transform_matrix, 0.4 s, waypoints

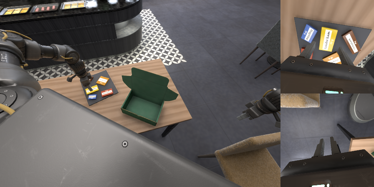R 546 -385 170, 0 0 -100, -76 66 0, 20. L 387 594 72, 0 0 -100, 63 77 0, 75. Base. Head 26 58. Camera 113 30 748, 47 23 -85, 44 -90 0
right matrix: -0.655 -0.756 0.000 0.546 -0.756 0.655 -0.003 -0.385 0.002 -0.003 -1.000 0.170; gripper: 0.020
left matrix: -0.773 0.634 -0.002 0.387 0.634 0.773 -0.004 0.594 -0.001 -0.005 -1.000 0.072; gripper: 0.075
base: 0.000 0.000 0.000
head: 0.453 1.014

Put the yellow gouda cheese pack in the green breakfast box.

right matrix: -0.655 -0.756 0.001 0.545 -0.756 0.655 -0.003 -0.385 0.002 -0.003 -1.000 0.170
left matrix: -0.793 0.609 -0.003 0.384 0.609 0.793 -0.005 0.597 -0.001 -0.005 -1.000 0.023
